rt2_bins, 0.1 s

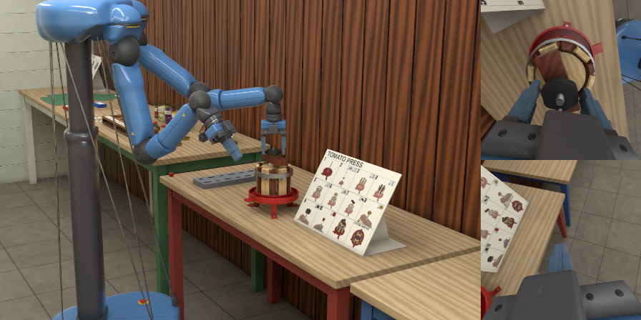R 460 -514 1093, 53 -41 -75, -61 -79 0, 0. L 630 -77 1000, 1 0 -100, -99 11 -1, 67. Base. Camera 317 -2834 1673, 6 97 -25, 100 -7 0

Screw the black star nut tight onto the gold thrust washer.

0 128 128 128 128 128 128 255 128 128 128 128 129 149 74 128 128 128
